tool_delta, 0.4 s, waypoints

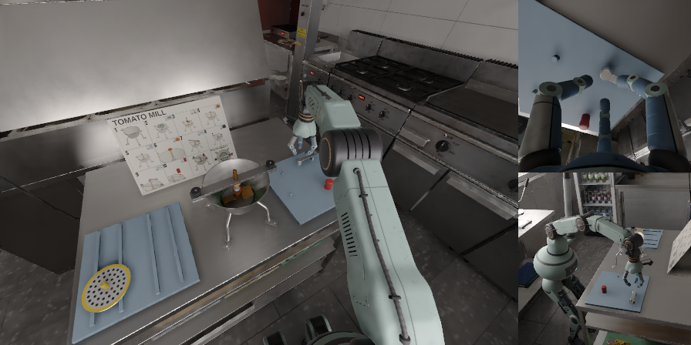R 179 540 666, 0 100 -2, 90 1 43, 41, tips 0 -29 146, 24 14 146, -24 14 147. Base. Camera 632, 0 71 70, 100 0 0

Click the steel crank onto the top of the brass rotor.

R503505512499501493501t500500500i500500500m500500500
